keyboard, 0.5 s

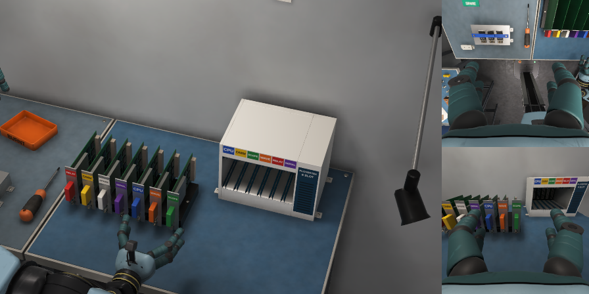R -128 1195 1072, 29 0 96, 96 1 -29, 110, tips 19 -63 131, 19 63 131, -19 63 131, -19 -63 131. L -517 930 1251, 0 100 0, 95 0 -30, 112, tips 19 66 131, 19 -66 131, -19 -66 131, -19 66 131. Base. Camera 2197, 1 66 75, 100 -2 0

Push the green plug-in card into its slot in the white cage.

R> d7 f20 w20 x42 thumb 0 17 0 index 0 -15 0 middle 0 -15 0 ring 0 15 0
